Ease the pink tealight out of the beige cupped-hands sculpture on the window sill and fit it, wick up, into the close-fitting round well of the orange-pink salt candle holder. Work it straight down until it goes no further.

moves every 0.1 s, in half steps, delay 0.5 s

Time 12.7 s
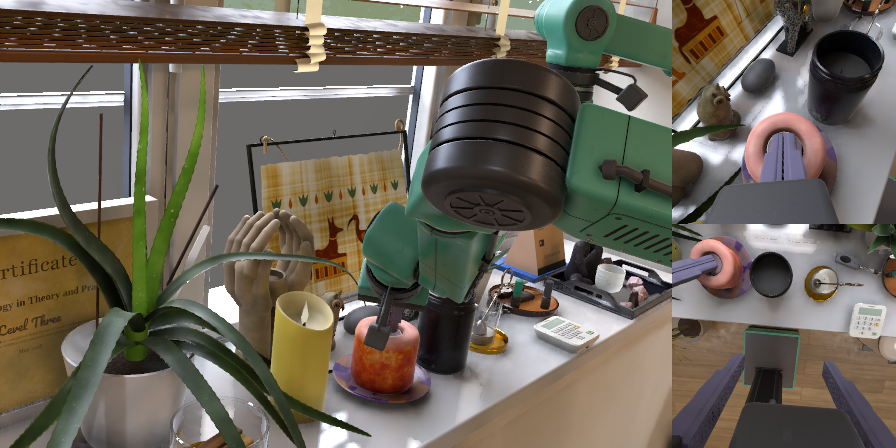C518 R572565475500600500571500570080e641517492 L527608470509573568599503483000e527525366

hold
hold
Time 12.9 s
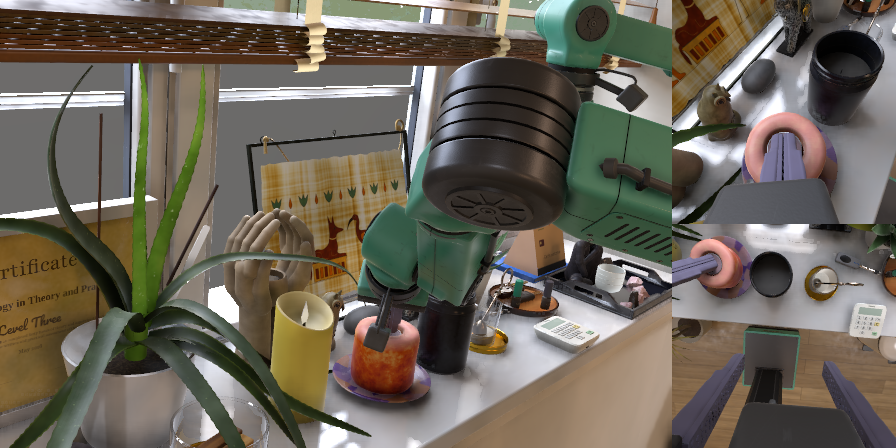C518 R572565475500600500571500570080e641518492 L527608470509573568599503484000e527526365

hold
L503498499
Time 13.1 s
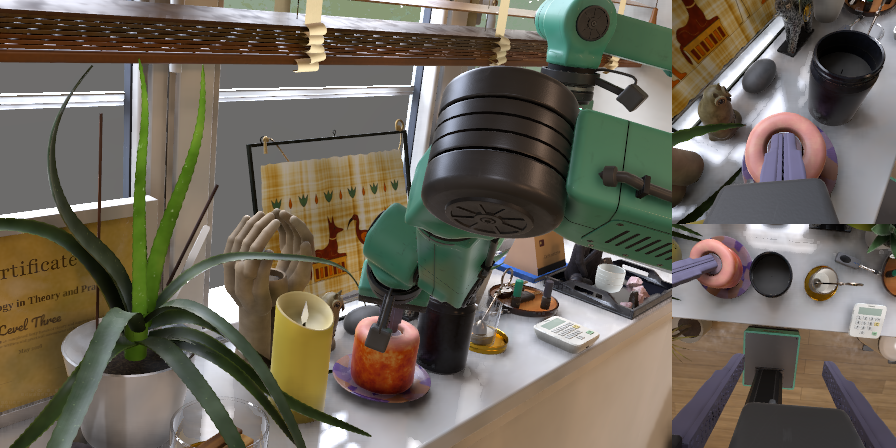C518 R572565475500600500571500570080e641518492 L527608470509573568599504484000e527526365

hold
hold
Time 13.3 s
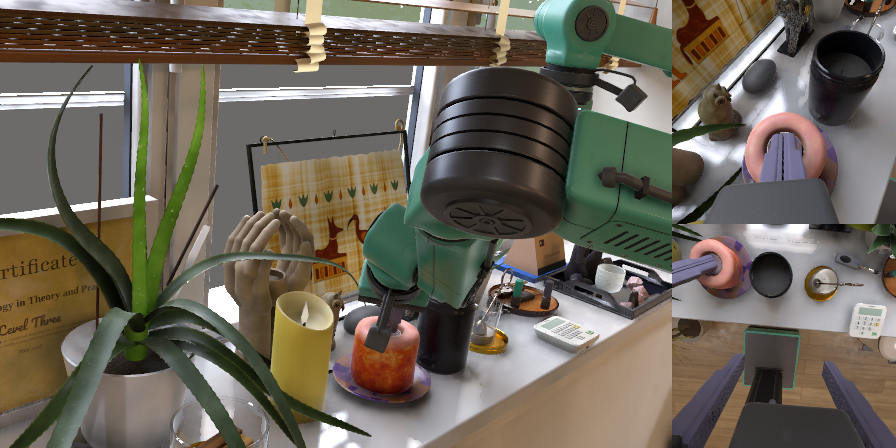C518 R572565475500600500571500570080e641518492 L527608470509573568599503484000e527526365

hold
L503498499500500500510
hold
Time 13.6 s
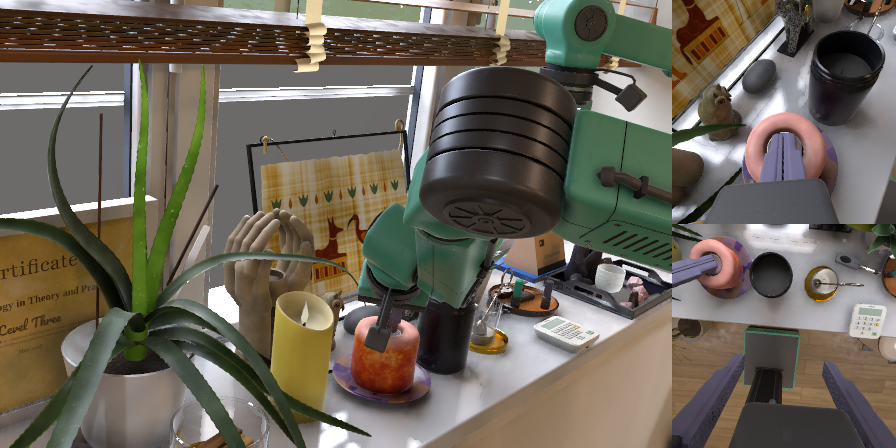C518 R572565475500600500571500570080e641518492 L527608470509573568599503484000e527526365

hold
hold
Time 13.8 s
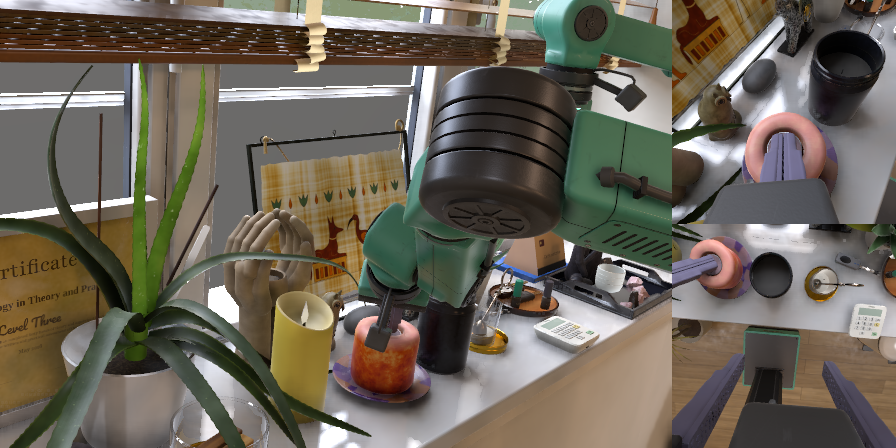C518 R572565475500600500571500570080e641518492 L527608470509573568599503484000e527526365

hold
L502496497498500499500
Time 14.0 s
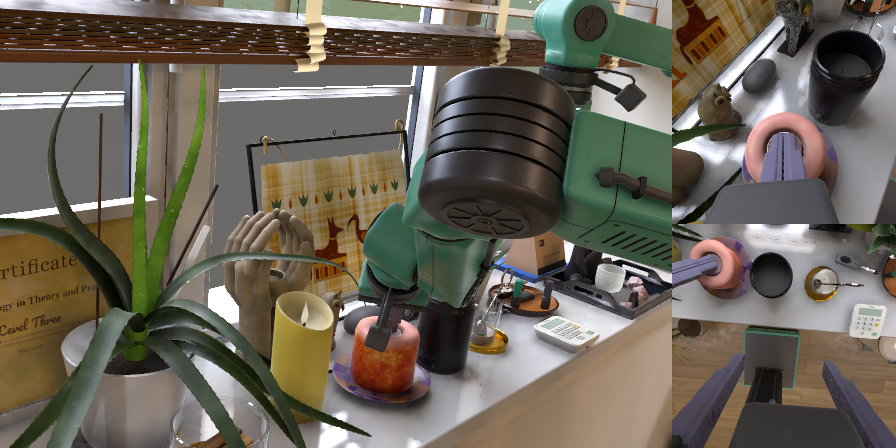C518 R572565475500600500571500570080e641518492 L527608470509573568599503484000e527526365

L502490497497500501500
L502474497
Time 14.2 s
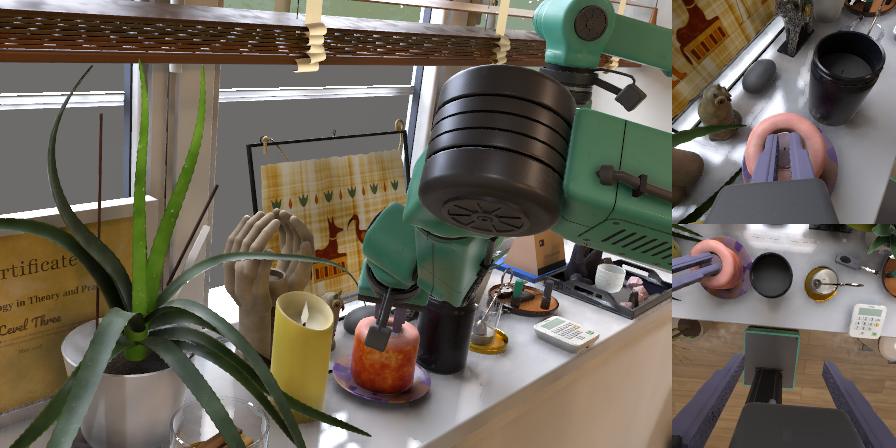C518 R572565475500600500571500570080e641518492 L527608470509573568599503484010e527526365

L503458495
L503444492
L502436487498500499540
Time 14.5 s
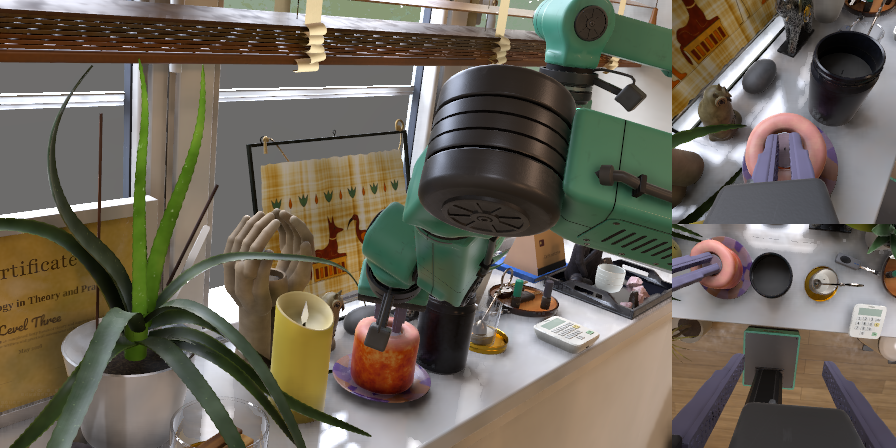C518 R572565475500600500571500570080e641518492 L527608470509573568599503484010e527525365

L504444483498500499540
L505458484500500500540
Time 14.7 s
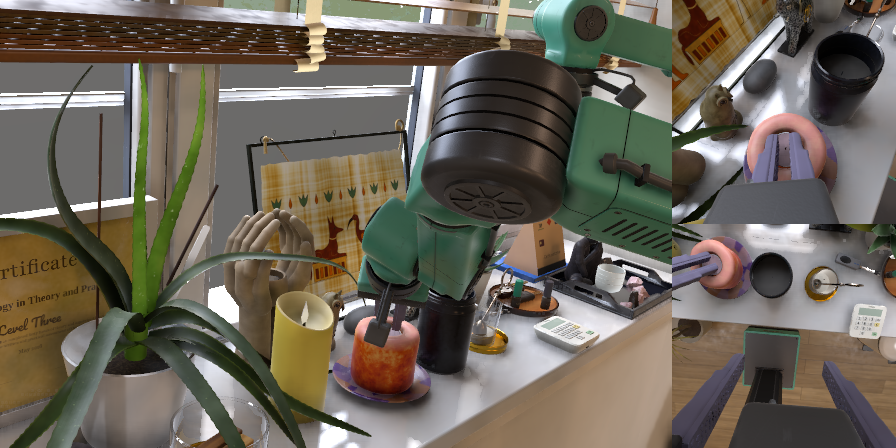C518 R572565475500600500571500570080e641518492 L527605470509574567599503484010e528522365

L502474489500500500540
L503488495500500500530
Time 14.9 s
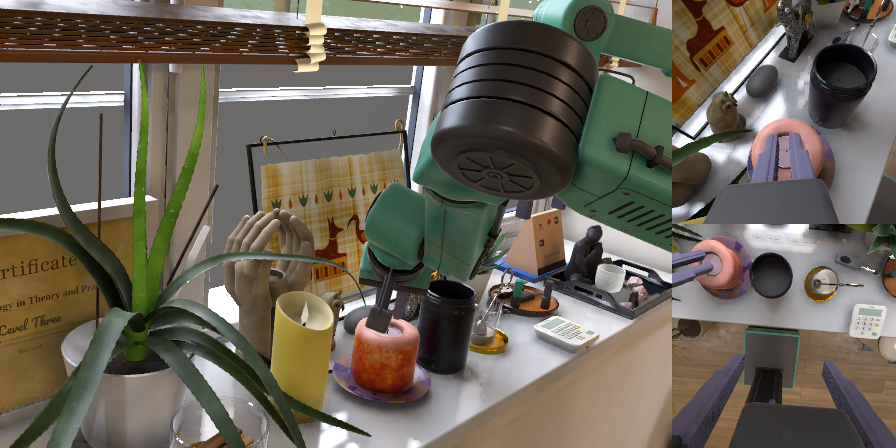C518 R572565475500600500571500570080e641518492 L526599469509573567599503484010e530516365

L503498499
hold
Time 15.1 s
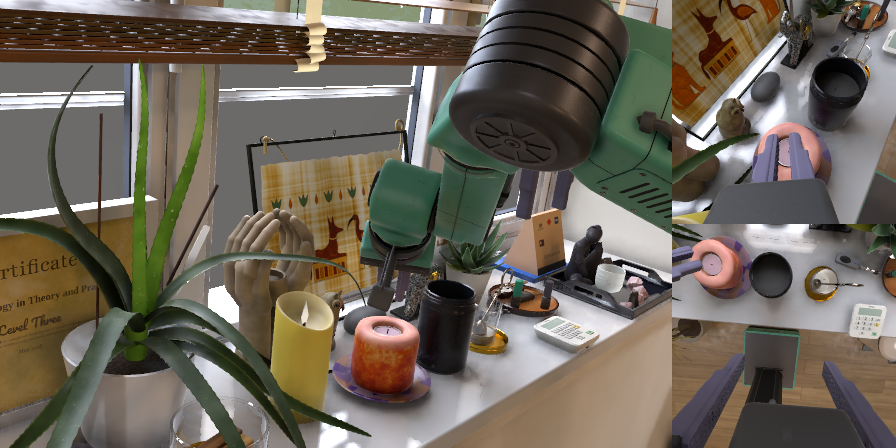C518 R572565475500600500571500570080e641518492 L527593467509574567599503484034e532513362

hold
hold
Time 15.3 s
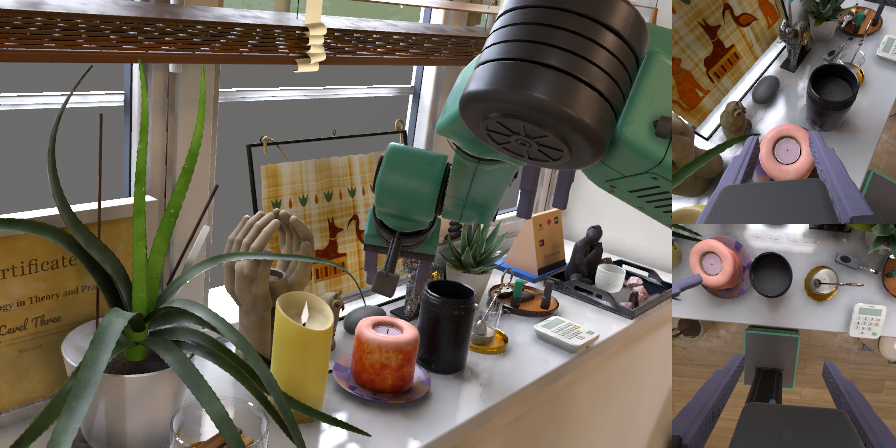C518 R572565475500600500571500570080e641518492 L527590466509574567599503484074e532513359

hold
hold
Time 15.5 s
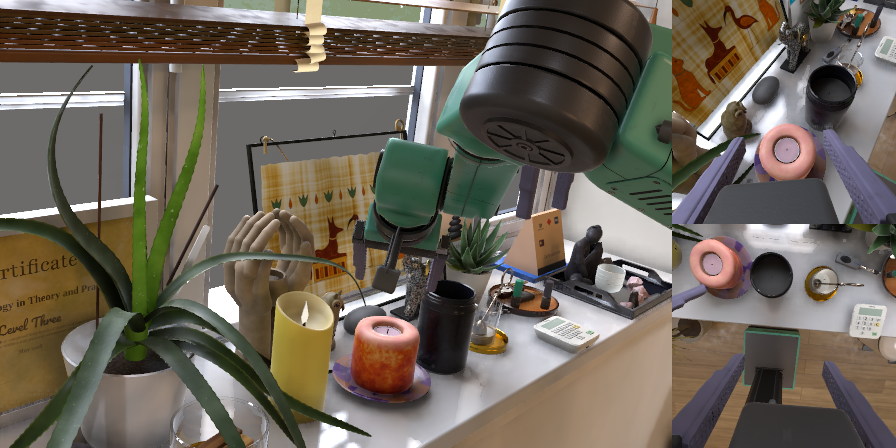C518 R572565475500600500571500570080e641518492 L527590466509574567599503484080e532513359

hold
hold
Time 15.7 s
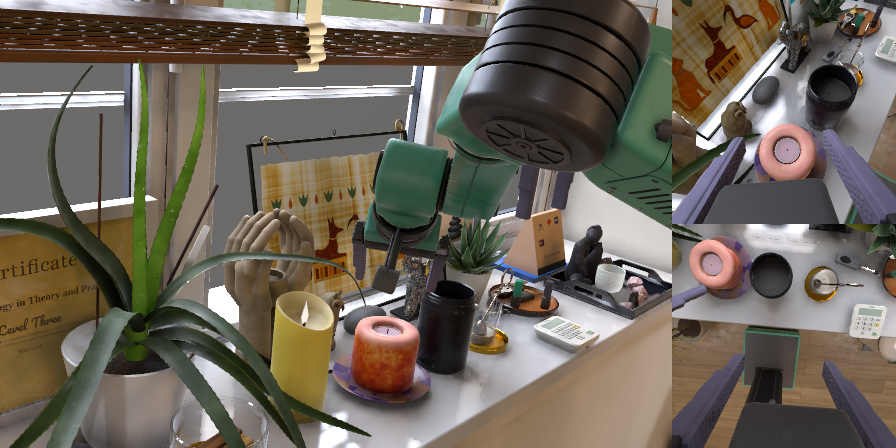C518 R572565475500600500571500570080e641518492 L527590466509574567599503484080e532513359

hold
hold
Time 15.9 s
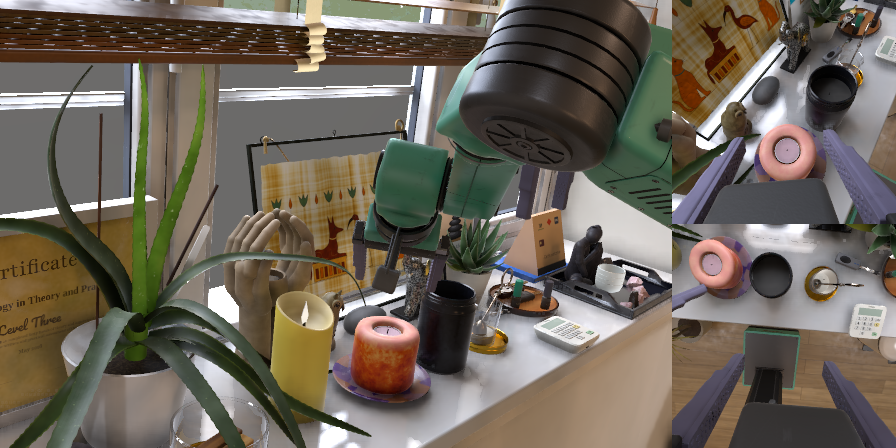C518 R572565475500600500571500570080e641518492 L527590466509574567599503484080e532513359

hold
hold
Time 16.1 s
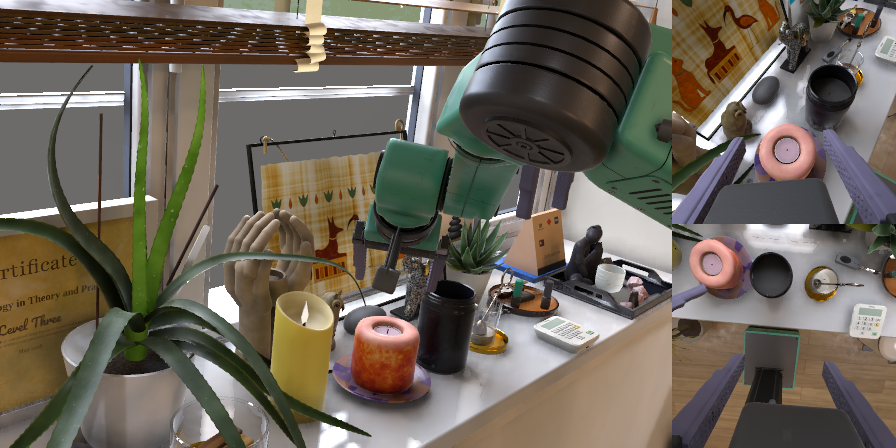C518 R572565475500600500571500570080e641518492 L527590466509574567599503484080e532513359

hold
hold
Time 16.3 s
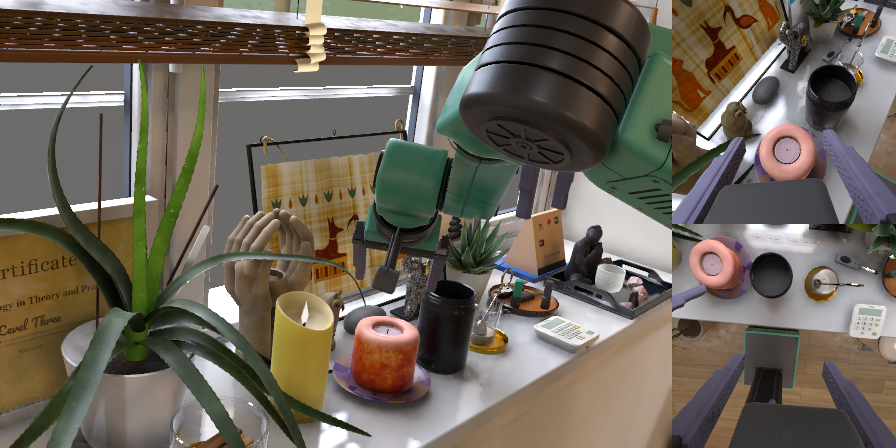C518 R572565475500600500571500570080e641518492 L527590466509574567599503484080e532513359

done
